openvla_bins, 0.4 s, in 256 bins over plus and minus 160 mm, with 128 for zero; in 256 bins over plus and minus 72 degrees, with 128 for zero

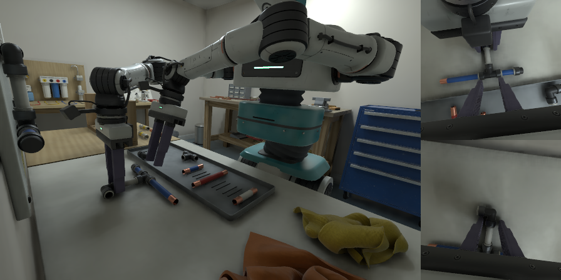R -247 116 515, -6 96 26, -67 -24 71, 38. L -165 57 576, -27 96 5, -68 -23 69, 38. Base. Camera 282, 5 -96 -27

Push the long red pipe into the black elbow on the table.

129 114 124 128 128 128 76 162 132 120 141 132 114 60 128 128 128
